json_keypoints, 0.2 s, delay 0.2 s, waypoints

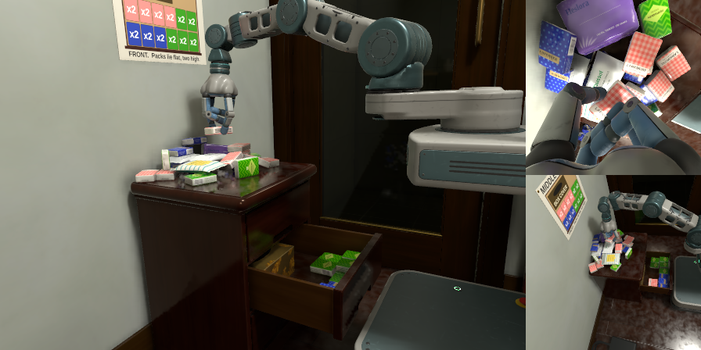R 744 -23 688, 4 10 -99, -94 34 0, 38, tips 0 -28 158, -23 0 97, 0 29 158, 15 0 129. Base. Camera 45 853 793, 52 -83 -23, -85 -52 -4
{"arm": {"points": [739.1, -34.9, 807.5, 770.6, -33.4, 688.1, 716.4, -13.5, 688.0], "thumb": [0.0, -28.0, 158.2], "index": [-22.8, 0.0, 96.8], "middle": [0.0, 28.8, 158.5], "ring": [14.9, 0.0, 129.4]}, "base": [0.0, 0.0, 0.000]}

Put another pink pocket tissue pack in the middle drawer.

{"arm": {"points": [658.8, -27.3, 808.9, 682.9, -29.1, 689.3, 644.8, -8.1, 689.2], "thumb": [0.0, -26.5, 157.8], "index": [-23.6, 0.0, 98.1], "middle": [0.0, 26.0, 157.8], "ring": [17.7, 0.0, 127.7]}, "base": [0.3, 0.0, -0.001]}
